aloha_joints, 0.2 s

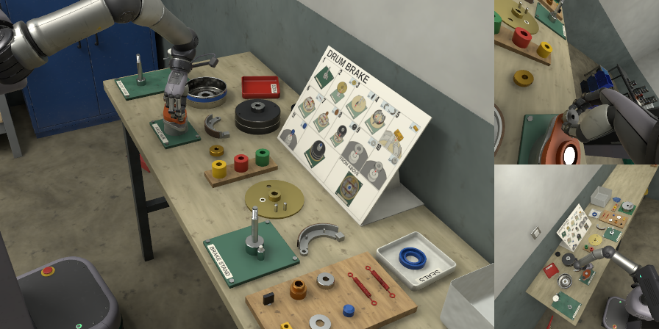R joints 115 17 27 79 132 85 -6, 472 -201 94, 0 0 -100, -80 -60 0, 21, tips 13 23 104, 20 56 105, 5 56 105, -9 33 53. Torso joints 835. Base. Camera -157 -1414 898, 47 66 -59, 82 -58 0
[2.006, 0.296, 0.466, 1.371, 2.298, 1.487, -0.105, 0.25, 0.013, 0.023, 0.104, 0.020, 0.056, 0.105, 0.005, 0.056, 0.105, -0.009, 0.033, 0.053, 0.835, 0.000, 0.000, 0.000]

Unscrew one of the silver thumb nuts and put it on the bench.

[2.129, 0.285, 0.442, 1.676, 1.931, 1.294, -0.385, 0.07, 0.013, 0.035, 0.101, 0.019, 0.049, 0.103, 0.005, 0.050, 0.102, -0.009, 0.033, 0.051, 0.835, 0.000, 0.000, 0.000]
